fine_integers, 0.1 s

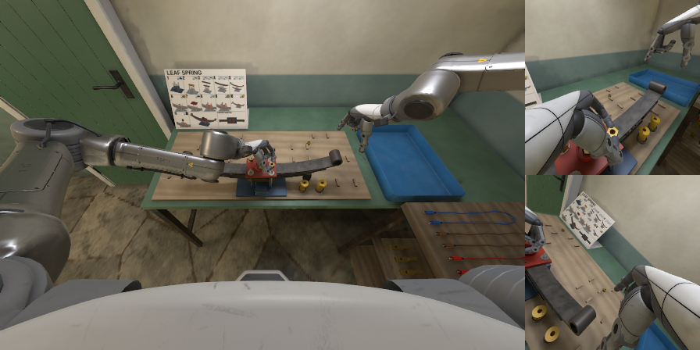R 570 -297 277, 0 0 -100, 94 34 0, 69, tips 9 -7 133, 16 109 135, 7 47 81, -11 43 71. L 521 -38 185, -23 -53 -82, -92 39 0, 5, tips 17 -36 122, 19 -66 124, 7 -49 68, -11 -46 60. Base. Head 0 55. Camera 128 -2 692, 57 0 -82, 0 -100 0
56976,-29687,27702,18010,25712,52,6868,924,-678,13349,1583,10899,13524,710,4721,8052,-1058,4339,7107,52150,-3774,18485,14266,-21597,4499,532,1725,-3578,12201,1857,-6582,12351,690,-4879,6759,-1068,-4643,5994,0,0,0,-15,9589

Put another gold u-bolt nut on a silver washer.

56977,-29635,27712,18011,25715,64,6933,939,-690,13347,1579,10896,13528,712,4722,8062,-1061,4296,7124,51963,-4061,17500,14270,-21593,4482,0,1724,-4477,11915,2005,-5680,11996,692,-4797,6814,-1066,-4647,5987,16,18,-1,-17,9588
